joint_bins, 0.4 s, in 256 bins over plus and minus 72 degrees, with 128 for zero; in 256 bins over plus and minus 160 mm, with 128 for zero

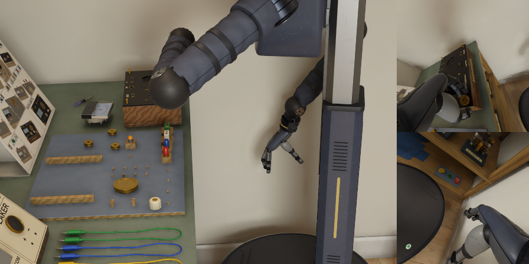R joints -44 21 -14 86 -5 -22 25, 70 -264 533, -33 -3 -94, 94 7 -33, 96, tips 15 -12 123, 21 106 124, 4 106 125, -13 107 122, -28 104 102. L joints 54 45 -82 133 40 -62 33, 363 45 914, 0 0 -100, -56 83 0, 31, tips 15 -24 125, 24 -69 125, 7 -70 125, -10 -41 62, -21 -39 57. Torso joints 743. Base. Camera -96 1771 1658, 20 -88 -44, -98 -21 -4

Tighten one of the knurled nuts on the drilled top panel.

128 128 128 128 128 128 128 255 128 128 128 128 128 128 128 128 128 128 128 128 128 128 128 126 127 127 133 123 124 132 83 128 128 128 128 128 128 128 128 128 128 129 129 128 128 130 128 128 128 128
